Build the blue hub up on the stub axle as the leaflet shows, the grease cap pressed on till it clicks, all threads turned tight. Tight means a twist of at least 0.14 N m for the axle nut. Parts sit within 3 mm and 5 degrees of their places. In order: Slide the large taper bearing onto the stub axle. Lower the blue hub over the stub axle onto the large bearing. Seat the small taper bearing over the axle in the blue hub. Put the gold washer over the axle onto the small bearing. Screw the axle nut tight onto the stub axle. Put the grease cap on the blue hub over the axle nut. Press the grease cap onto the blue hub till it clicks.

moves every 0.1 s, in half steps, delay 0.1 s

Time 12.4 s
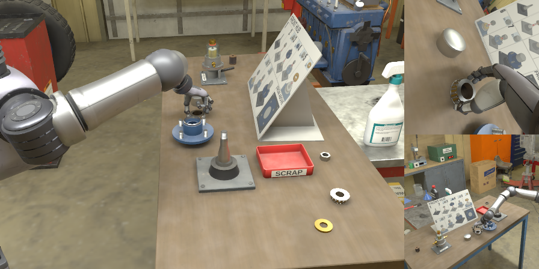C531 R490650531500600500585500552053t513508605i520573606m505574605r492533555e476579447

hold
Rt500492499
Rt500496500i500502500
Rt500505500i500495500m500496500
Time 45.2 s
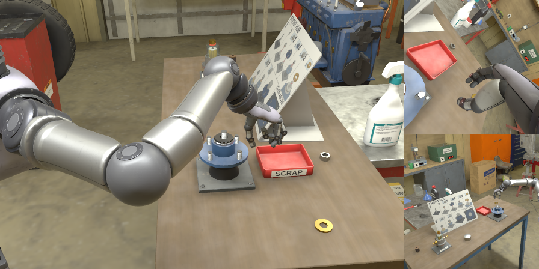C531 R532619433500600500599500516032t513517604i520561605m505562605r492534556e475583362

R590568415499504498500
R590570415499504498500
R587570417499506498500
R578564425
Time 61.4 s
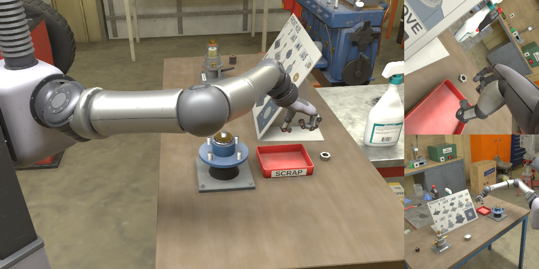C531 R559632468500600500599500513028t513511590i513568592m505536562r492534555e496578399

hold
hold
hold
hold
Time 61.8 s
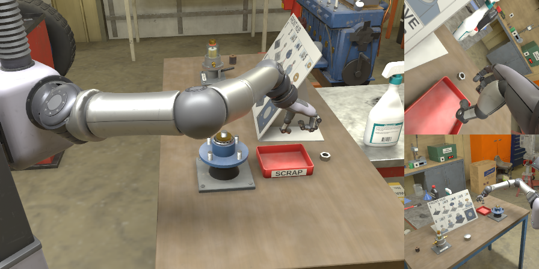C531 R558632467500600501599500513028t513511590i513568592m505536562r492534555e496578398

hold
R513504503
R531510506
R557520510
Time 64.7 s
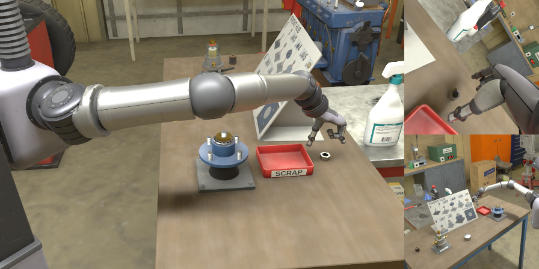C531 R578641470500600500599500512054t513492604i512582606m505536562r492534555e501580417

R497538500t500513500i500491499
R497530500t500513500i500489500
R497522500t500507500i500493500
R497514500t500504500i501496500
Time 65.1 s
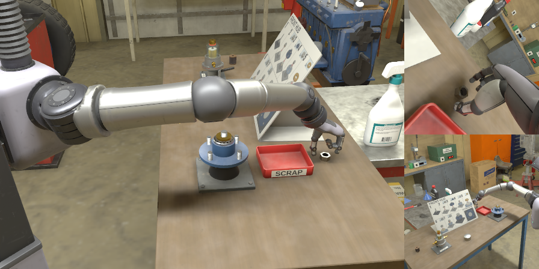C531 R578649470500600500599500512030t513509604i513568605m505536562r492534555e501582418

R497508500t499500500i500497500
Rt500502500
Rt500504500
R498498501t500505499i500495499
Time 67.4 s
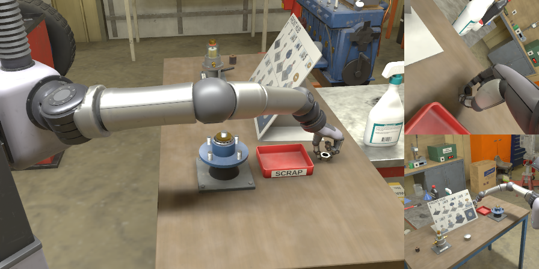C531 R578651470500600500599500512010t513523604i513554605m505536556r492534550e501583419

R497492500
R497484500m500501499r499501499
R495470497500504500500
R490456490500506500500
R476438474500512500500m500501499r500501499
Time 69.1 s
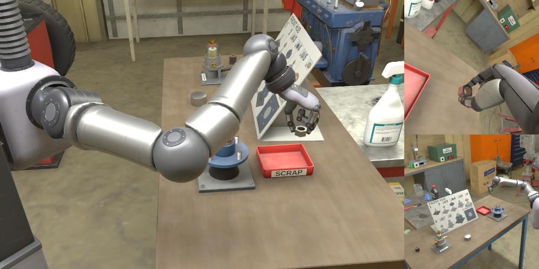C531 R550609436501600501596500472011t513523604i513554605m505538552r491536547e488590381

R469466463498512501500e493514488
R481480480e494502489
Re495498494
R496496498
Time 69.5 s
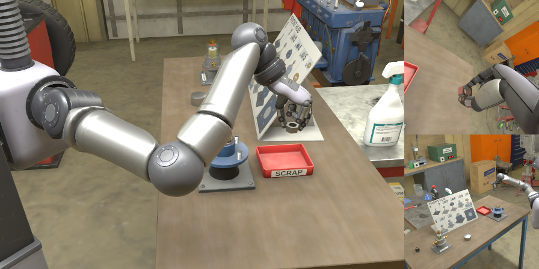C531 R544603429500600500593500464011t513523604i513554605m505538552r491536547e486594379

hold
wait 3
R500498503
hold
hold
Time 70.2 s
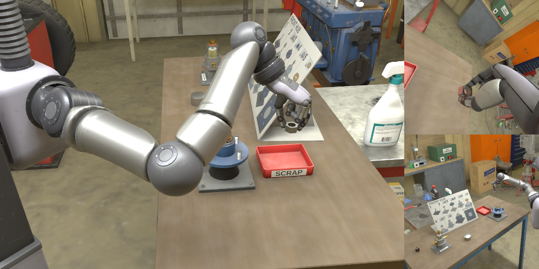C531 R544603428500600500593500464011t513523604i513554605m505538552r491536547e486593379

hold
B499501501
B496508505
B489520512
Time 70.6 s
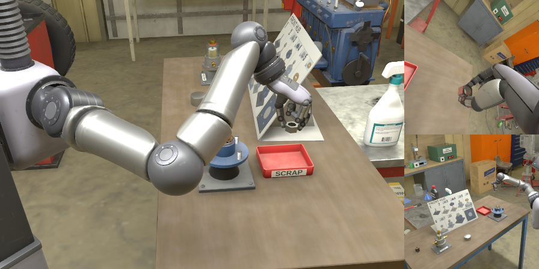C531 R544603429500600500593500464011t513523604i513554605m505538552r491536547e486593379

R493496504 B481534520
B475545526
B472550529
B473548529
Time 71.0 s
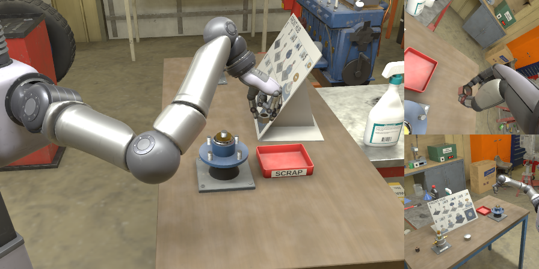C531 R527603442500600500595500470011t513523604i513554605m505538552r491536547e476593387

B477541525
B483530518
B491516509
hold
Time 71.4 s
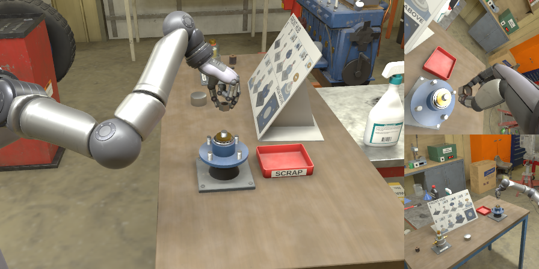C531 R508602454500600500597500476011t513523604i513554605m505538552r491536547e459593397

hold
hold
hold
hold
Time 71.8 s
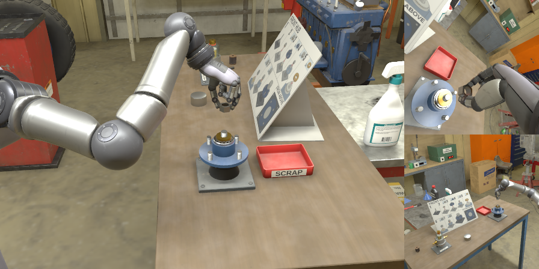C531 R510603454500600500597500476011t513523604i513554605m505538552r491536547e458593398

hold
hold
R500518500
R497534500
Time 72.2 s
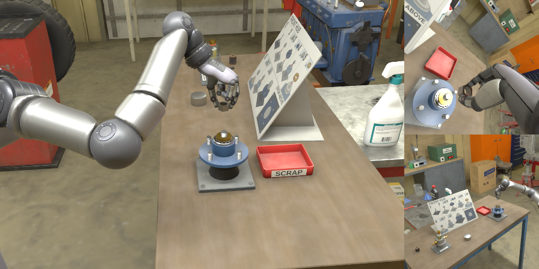C531 R509603454500600500597500476011t513523604i513554605m505538552r491536547e458593398

R496542501
R497536500500498500500
R498524501
hold
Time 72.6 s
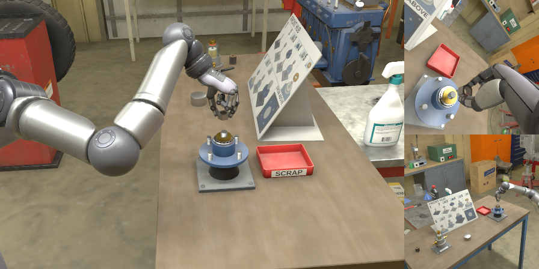C531 R509609454500600500597500476011t513523604i513554605m505538552r491536547e457596396

hold
hold
hold
R498514501499500498500
R500530503497500497500
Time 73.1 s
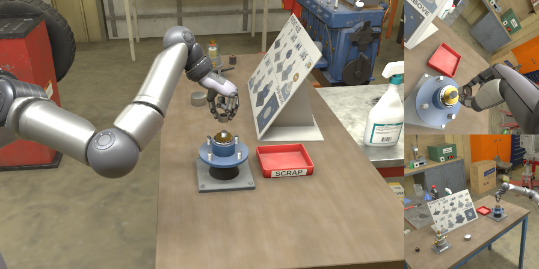C531 R509610454500600500597500477011t513523604i513554605m505538552r491536547e457597396

R500538503
R498534501
R500524500
R498516501
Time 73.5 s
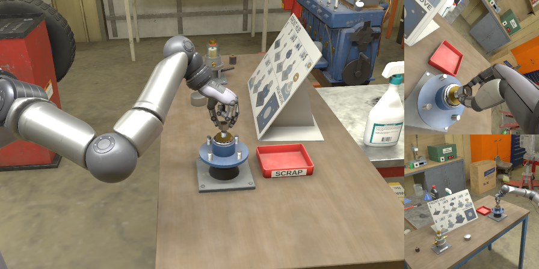C531 R509616454501600499597499477011t513523604i513554605m505538552r491536547e456599395

R498510501
R498510501
R498508501
R498508501
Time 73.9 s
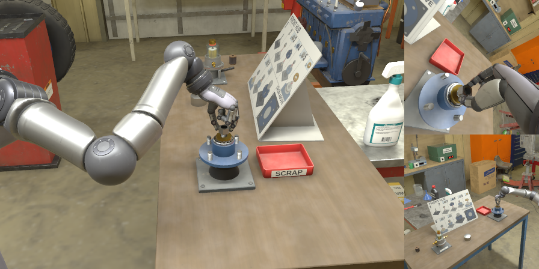C531 R509619454501600499597499477011t513523604i513554605m505538552r491536547e455600395

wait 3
R498498501t500505499i501495499
Rt500499500i500499500
R496496501t500498500i500501500
R491496502501500502500t500497500i500503500
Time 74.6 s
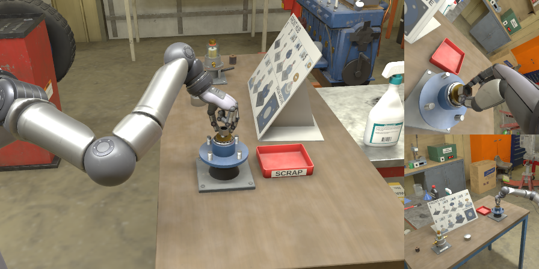C531 R509619454501600499597499477013t513521604i513555605m505538552r491536547e455600394

R479498497t500497500i500504500
R467498491t500495500i500506500m500499502r500499502
R460498489i500505499m500500505r500499504
R460498492i500502499m500500505r500499504
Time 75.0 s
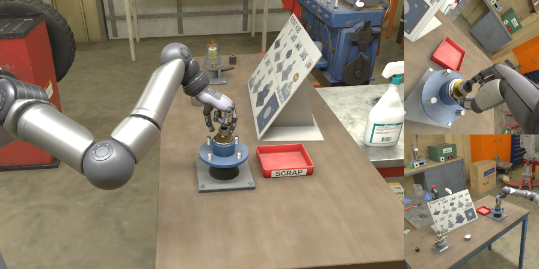C531 R506619453500600500597499477021t513518604i512565606m505538553r491535548e454602394

R463498502m500500505r500499505
R466498512i501495500m500500504r500499504
R475498523i502492500m500499504r500500504
R484498531i503491500m500499503r500500502
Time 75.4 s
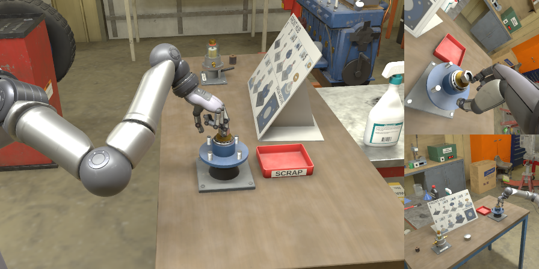C531 R501619452500600500597500476026t513516604i511571605m505538560r491534554e453604392

R498498538i503490500
R512500539i503494500
R524502529
R529502513i500501501
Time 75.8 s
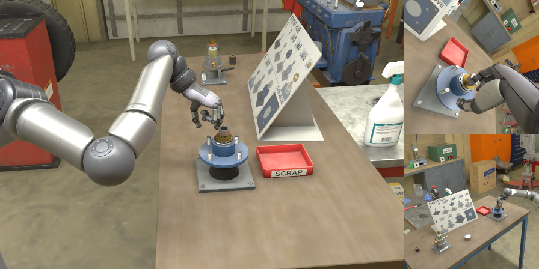C531 R500619458501600499597499476020t513516604i514559605m505536562r491534555e455600394

R527498498i499503501
R525500487i499506501
R521500478i498508501
R513500469i498510501
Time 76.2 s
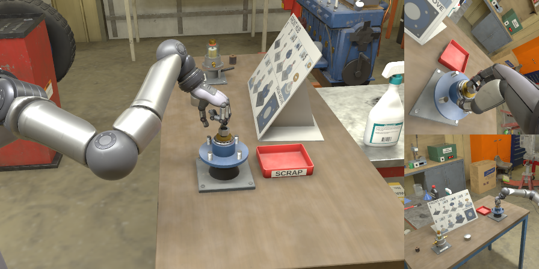C531 R505619459500600500597500477019t513516604i514557605m505536562r491534555e456598396

R499500464i497510500
R486500465i497507500
R474498475i497501499
R468496490i498497500
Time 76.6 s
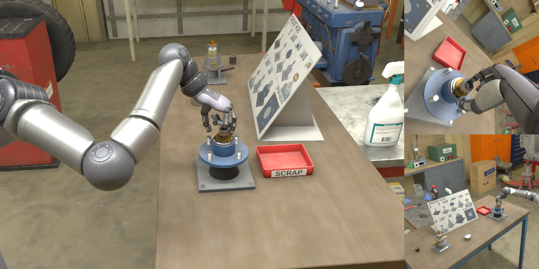C531 R505620453500600500597500477025t513516604i512570606m505536562r491534555e454602393

R468498503i500496500
R472500513i501495500
R477500522i502492500
R484500531i502491500
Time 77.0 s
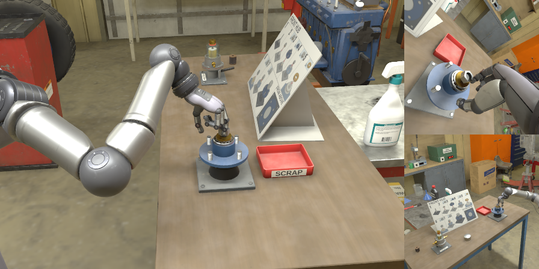C531 R501619452500600500597499476025t513515604i511570605m505536562r491534555e453604392

R498500538i502491499
R512500539i502494499
R523502528
R529502513i501502501
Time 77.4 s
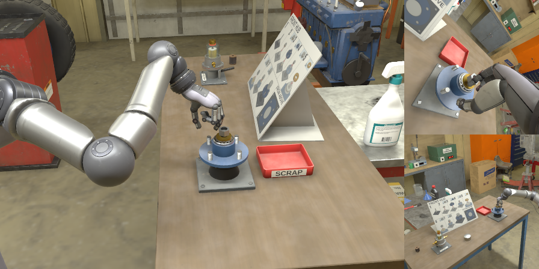C531 R500619458501600499597499477019t513515604i513558604m505536562r491534555e455601394

R528500500i500503501
R527498488i500505501
R522500479i499508501
R513500469i499510501
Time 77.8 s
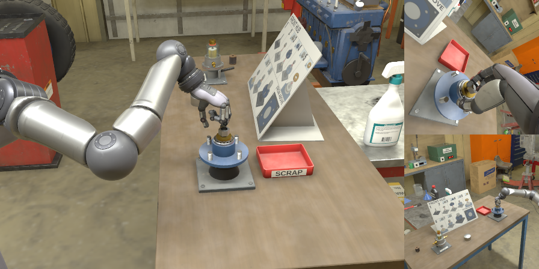C531 R505619459500600499597500477018t513516604i515556604m505536562r491534555e456598396

R499500464i498510501
R486500465i497507501
R474498475
R467496488i498498500
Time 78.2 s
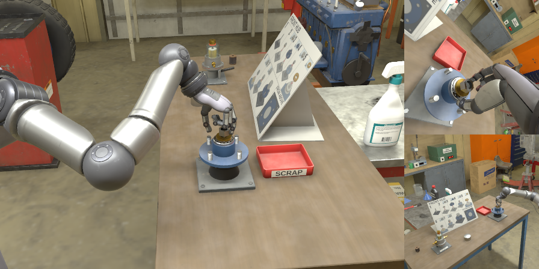C531 R506620453500600500597500477025t513516604i513570606m505536562r491534555e454602393

R468498503i499496499
R470500514i500495499
R478500523i501493499
R484498531i502491500
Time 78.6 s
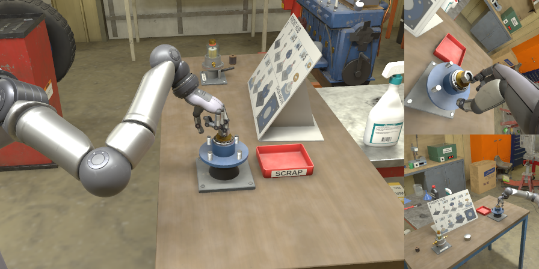C531 R501620452500600500597500476025t513515604i511570605m505536562r491534555e453604392

R497498537i502491500
R510500541i502493500
R524502529
R530502514i501501500
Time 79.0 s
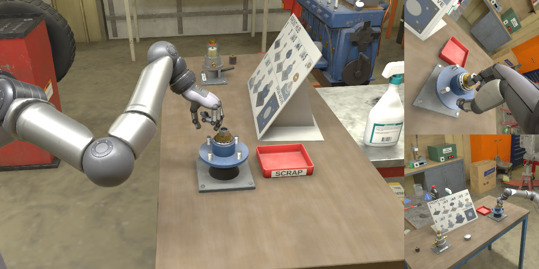C531 R500620458501600499597499477020t513515604i513559605m505536562r491534555e455601394

R530500499i500502500
R527498488i500505501
R521500478i499508501
R513500469i498510501
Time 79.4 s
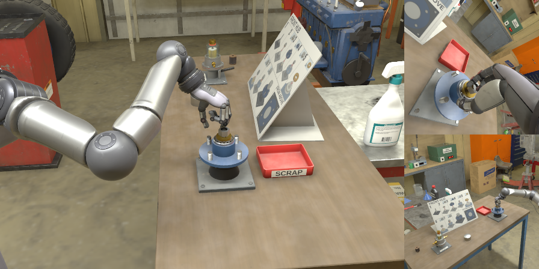C531 R505620459500600499597500477018t513516604i514556604m505536562r491534555e456598396

R499500464i498510501
R488500463i497508501
R474498475i497501500
R467498488i498498500
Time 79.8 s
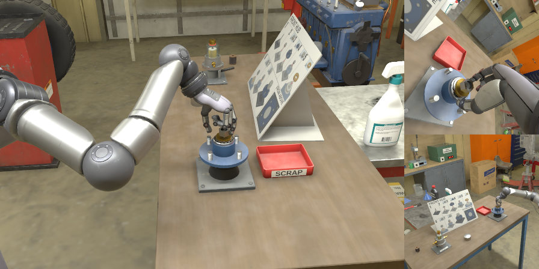C531 R506620453500600500597500477025t513516604i513570606m505536562r491534555e454602393

R467498504i499496500
R470500514i501495500
R478498523i501493500
R484498531i502491499
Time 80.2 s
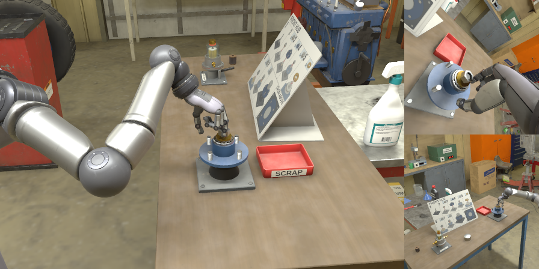C531 R501620452500600500597499476025t513515604i510570606m505536562r491534555e453604392

R498498538i502491499
R512500539i502494499
R524502526
R529502513i501501501
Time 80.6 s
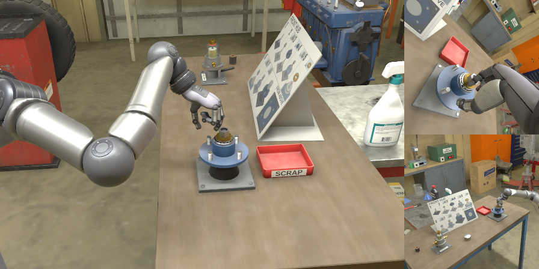C531 R500620458501600499597499477020t513515604i513559604m505536562r491534555e455601394

R528500500i500503501
R525500490i500505501
R522500479i499508501
R517500470i499510501
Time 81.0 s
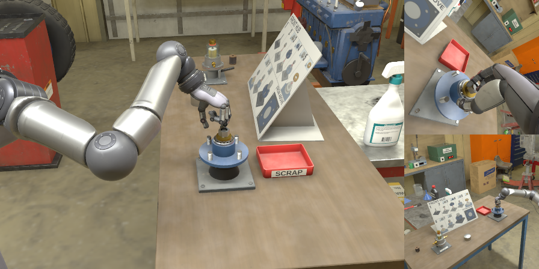C531 R505620459500600499597499477018t513516604i514556604m505536562r491534555e456598395

R517500470i498510501
R520500473i497509501
hold
Ri499499500
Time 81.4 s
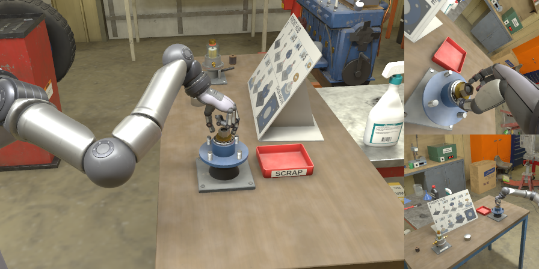C531 R508620454500600500597500477024t513516604i513567606m505536562r491534555e455601394

R503498503i500496499
hold
hold
Ri500499500
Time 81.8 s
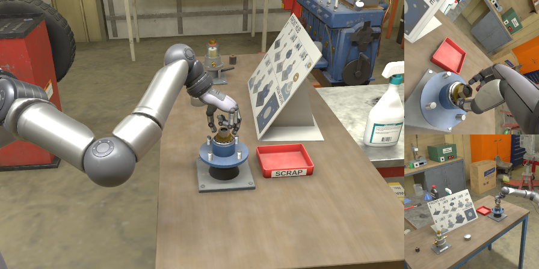C531 R509620454500600500597500477022t513515604i513564605m505536562r491534555e455601394

R489498499
R472498495501500502500
R461498491
R458498490
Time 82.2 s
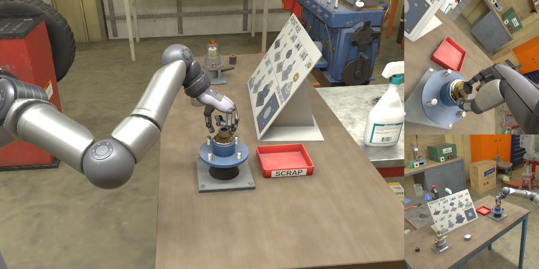C531 R507620453500600500597500477022t513515604i513564605m505536562r491534555e455601394

R462498495
R464498507i501494500
R471498519i501492500
R477498529i502491500
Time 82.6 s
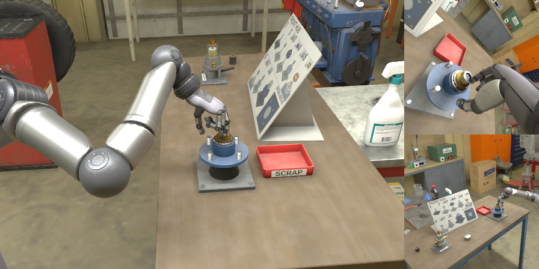C531 R501620452500600500597500476025t513515604i511569605m505536562r491534555e453604392

R490500535i502491500
R505500537i502495500
R517502530
R525500518500500500500i500502500
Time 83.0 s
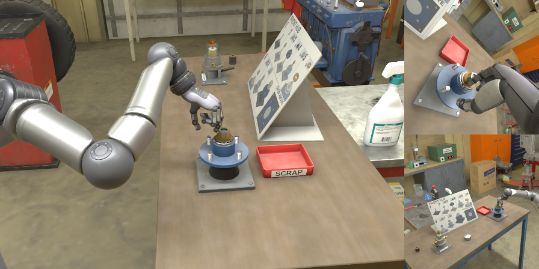C531 R500620457500600500597500477020t513515604i513559605m505536562r491534555e455602394

R526500507i500504500
R529500497i499507500
R527502486i499509501
R519502476i498509501
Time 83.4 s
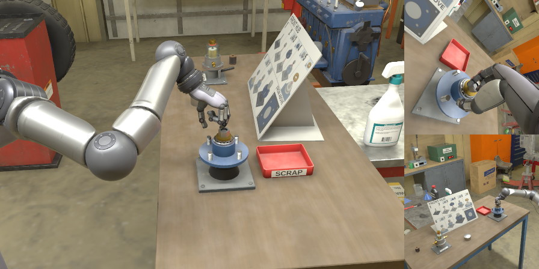C531 R504620459500600500597500477019t513516604i514559605m505536562r491534555e456598395

R507500468i498509501
R493498464
R483498470i498502500e484534487
R473498480i498498499
